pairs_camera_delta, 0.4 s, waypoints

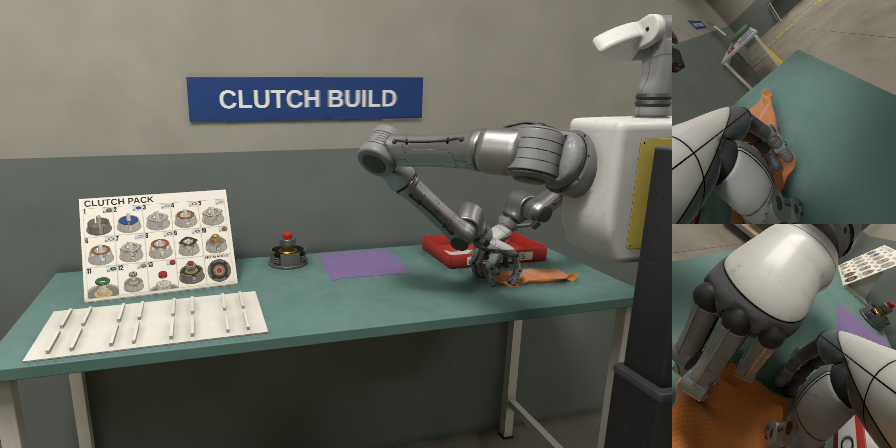R 478 150 1616, 3 97 25, -97 8 -22, 41, tips 14 22 134, 26 79 135, 6 79 135, -11 43 71. L 493 170 1530, 6 95 30, -97 13 -22, 41, tips 14 -22 134, 26 -80 136, 6 -79 135, -11 -43 71. Base. Camera 564, 0 -97 -25

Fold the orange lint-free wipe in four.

R: position x=+1 y=+2 z=+1 rotation rx=-0.1 ry=-0.1 rz=+0.2 grip=-12 thumb thumb_x=+1 thumb_y=+8 thumb_z=+0 index index_x=+0 index_y=-8 index_z=+0 middle middle_x=+0 middle_y=-6 middle_z=+0 ring ring_x=+0 ring_y=+0 ring_z=+0 | L: position x=+1 y=-2 z=-2 rotation rx=-0.2 ry=+0.1 rz=-0.1 grip=+1 thumb thumb_x=+0 thumb_y=+0 thumb_z=+0 index index_x=+0 index_y=+0 index_z=-1 middle middle_x=+1 middle_y=-2 middle_z=+0 ring ring_x=+0 ring_y=+0 ring_z=+0 | base forward=+0 left=+0 turn_left=+0.0
